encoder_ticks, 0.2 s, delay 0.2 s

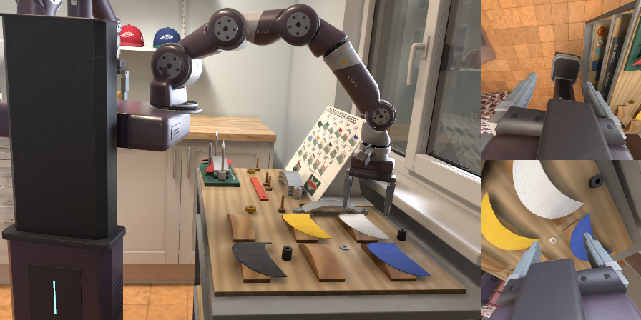R joints 95 55 16 69 0 40 -80, 23 -679 114, 0 1 -100, -26 -97 -1, 86. L joints -10 10 19 110 0 41 10, 392 130 290, 0 0 -100, 0 -100 0, 94. Torso joints 853. Base. Camera -1018 -489 455, 97 11 -24, 13 -99 6
3123,2677,2233,2828,2052,2508,1140,86,1937,2157,2266,3302,2049,2515,2158,94,853,0,0,2048

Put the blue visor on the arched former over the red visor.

3172,2808,2160,2669,2046,2603,948,86,1938,2158,2266,3302,2048,2515,2157,94,853,0,0,2048
